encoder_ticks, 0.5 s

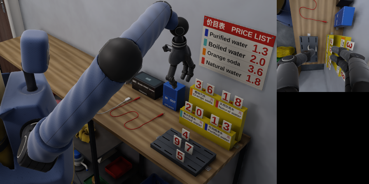R joints 148 20 -115 100 -72 46 135, 685 -19 1158, 11 7 -99, 83 54 13, 50, tips 0 -37 177, 15 35 178, -15 35 178. Torso joints 442. Base. Camera 289 -1149 1884, 15 82 -55, 98 -18 -1
3727,2281,739,3188,1228,2576,3583,50,0,-37,177,15,35,178,-15,35,178,442,0,0,2048

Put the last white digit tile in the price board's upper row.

done
